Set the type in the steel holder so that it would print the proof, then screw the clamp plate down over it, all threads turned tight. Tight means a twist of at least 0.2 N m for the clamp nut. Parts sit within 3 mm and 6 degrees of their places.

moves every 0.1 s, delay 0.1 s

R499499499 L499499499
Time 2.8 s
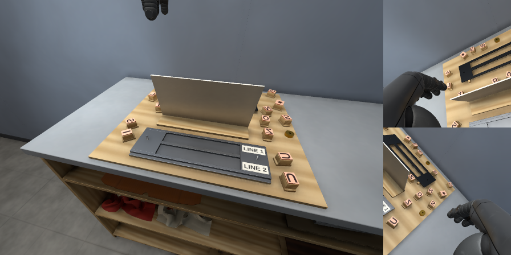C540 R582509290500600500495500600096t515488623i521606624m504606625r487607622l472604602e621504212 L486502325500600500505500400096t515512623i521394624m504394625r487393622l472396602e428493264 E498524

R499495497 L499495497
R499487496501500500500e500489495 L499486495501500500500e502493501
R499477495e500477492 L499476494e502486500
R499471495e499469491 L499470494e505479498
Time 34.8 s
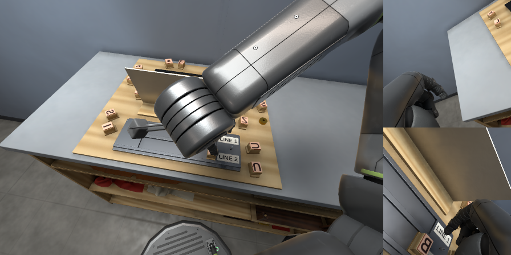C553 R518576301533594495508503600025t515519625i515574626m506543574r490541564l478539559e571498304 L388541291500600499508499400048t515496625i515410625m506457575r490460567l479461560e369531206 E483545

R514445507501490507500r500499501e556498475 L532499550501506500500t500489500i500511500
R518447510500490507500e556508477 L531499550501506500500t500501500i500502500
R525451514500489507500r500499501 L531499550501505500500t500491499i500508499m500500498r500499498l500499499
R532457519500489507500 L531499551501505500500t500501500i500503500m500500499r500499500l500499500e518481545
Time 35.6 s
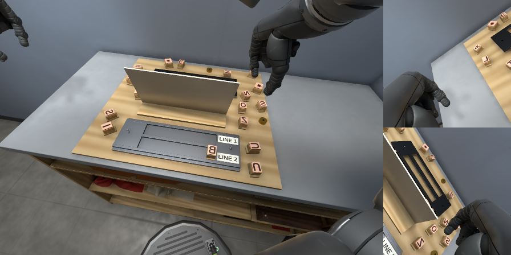C553 R537542314516599502480501598025t515519625i515574625m506543574r490540566l478539560e611513288 L411541331500600499493499400026t515482624i515426625m506457574r490459566l478460560e379516238 E483545

R548497531499489506500 L529506549501505500500i499492502r500500501
R549498530499490506500 L529509549501505500500
R546499529499490505500 L528515547501506500500
R543499526499490505500 L527519546501506500500
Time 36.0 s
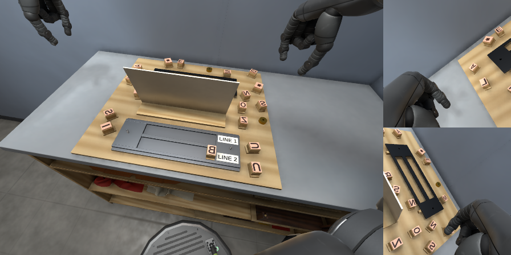C553 R556540327506600501465501594025t515519625i515574625m506543574r490540566l478539560e624532280 L423544352500600499485499401023t515480624i515427626m506457574r490460566l478461559e391516257 E483545

R534499521500492503500 L525526543501505500500e537514537
R523499514500494502500 L523532540501505500500
R511498506500497501500 L519539533501505500500
R503498501 L515546527501506500500
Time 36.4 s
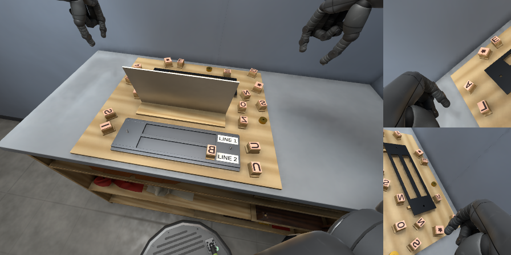C553 R570540336500600500454500589025t515519625i515574625m506543574r490540566l478539560e628540275 L433554370500600499477499403025t515481624i515426626m506457574r490460566l478461559e406521273 E483545

L510549519501505500500
L507549512501505500500
L503539506501504500500e504520506
L501528502
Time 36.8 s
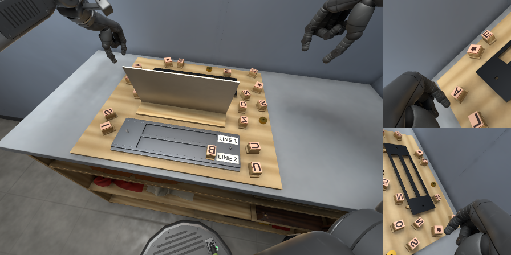C553 R571540337500600500454500589025t515519625i515574625m506543574r490540566l478539560e628540275 L439574379500600499470499405025t515481624i515426626m506457574r490460566l478461559e414534281 E483545

L500513499500501500500
hold
L499499499
hold
